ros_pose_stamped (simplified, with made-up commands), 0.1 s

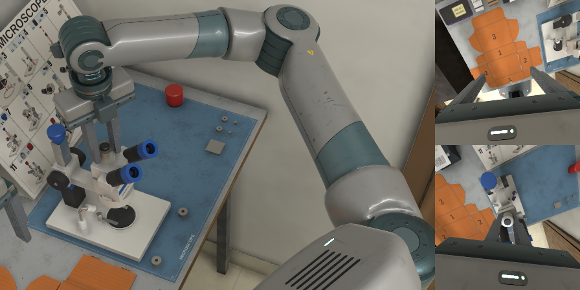R 623 -272 1037, 2 0 -100, -36 -93 0, 31. L 589 32 1092, 0 0 -100, 0 -100 0, 128. Base. Camera 31 258 1969, 35 -54 -77, -84 -55 0
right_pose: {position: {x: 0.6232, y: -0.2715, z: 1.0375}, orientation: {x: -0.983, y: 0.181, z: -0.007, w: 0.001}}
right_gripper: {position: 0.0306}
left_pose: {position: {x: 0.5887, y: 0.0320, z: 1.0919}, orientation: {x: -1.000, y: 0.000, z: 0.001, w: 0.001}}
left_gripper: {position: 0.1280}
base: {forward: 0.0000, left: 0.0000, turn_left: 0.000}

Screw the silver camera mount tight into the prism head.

right_pose: {position: {x: 0.6225, y: -0.2713, z: 1.0383}, orientation: {x: -0.879, y: 0.476, z: -0.007, w: 0.005}}
right_gripper: {position: 0.0223}
left_pose: {position: {x: 0.5886, y: 0.0320, z: 1.0922}, orientation: {x: -1.000, y: 0.000, z: 0.001, w: 0.001}}
